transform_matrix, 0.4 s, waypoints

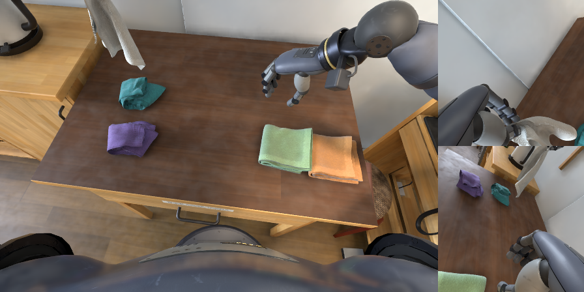R 454 -144 957, -1 0 -100, 57 82 0, 40, tips 15 20 124, 21 74 125, 4 75 125, -12 75 122, -28 77 110. L 683 302 1117, 2 -1 -100, -85 53 -2, 4, tips 15 -37 125, 22 -53 126, 4 -57 124, -12 -50 121, -28 -51 110. Base. Head 0 62. Camera 115 0 1347, 47 0 -88, 0 -100 0
right matrix: -0.819 0.574 -0.006 0.454 0.574 0.819 0.004 -0.144 0.007 0.000 -1.000 0.957; gripper: 0.040; thumb: 0.015 0.020 0.124; index: 0.021 0.074 0.125; middle: 0.004 0.075 0.125; ring: -0.012 0.075 0.122; little: -0.028 0.077 0.110
left matrix: -0.533 -0.846 0.019 0.683 -0.846 0.533 -0.015 0.302 0.003 -0.024 -1.000 1.117; gripper: 0.004; thumb: 0.015 -0.037 0.125; index: 0.022 -0.053 0.126; middle: 0.004 -0.057 0.124; ring: -0.012 -0.050 0.121; little: -0.028 -0.051 0.110
base: 0.000 0.000 0.000
head: 0.000 1.082

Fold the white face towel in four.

right matrix: -0.818 0.575 -0.006 0.454 0.575 0.818 0.004 -0.144 0.007 0.000 -1.000 0.957; thumb: 0.015 0.019 0.124; index: 0.022 0.074 0.125; ring: -0.013 0.075 0.122
left matrix: -0.568 -0.823 -0.005 0.661 -0.823 0.568 -0.005 0.268 0.007 0.002 -1.000 1.162; gripper: 0.000; thumb: 0.019 -0.073 0.107; index: 0.019 -0.033 0.116; middle: 0.005 -0.050 0.121; ring: -0.012 -0.049 0.121
